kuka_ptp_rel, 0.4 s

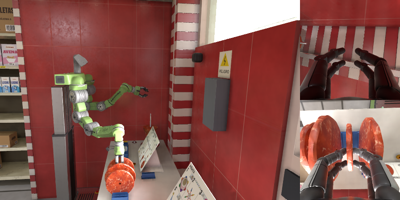R joints 45 4 48 54 50 -132 -86, 424 -532 175, 3 0 -100, 0 100 0, 10, tips 19 -13 147, 18 13 146, -18 13 146, -18 -13 146. L joints -20 -6 88 54 -21 -88 -123, 667 169 590, 87 43 -26, 23 11 97, 23, tips 19 19 146, 18 -20 147, -18 -20 147, -18 20 147. Torso joints 771. Base. Camera 484 -1811 864, 11 98 -17, 99 -11 1

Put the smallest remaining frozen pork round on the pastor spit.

R: PTP_REL {A1 -0.01, A2 -0.70, A3 2.02, A4 -0.11, A5 1.39, A6 -2.04, A7 1.43}
R: GRIP(0.0)
R: SET_thumb({thumb_x 0.0, thumb_y 13.9, thumb_z -11.9})
R: SET_index({index_x 0.0, index_y -18.5, index_z -18.9})
R: SET_middle({middle_x 0.0, middle_y -18.1, middle_z -18.1})
R: SET_ring({ring_x 0.0, ring_y 17.2, ring_z -18.4})
L: PTP_REL {A1 0.09, A2 -0.24, A3 0.13, A4 0.21, A5 0.10, A6 -0.01, A7 -0.07}
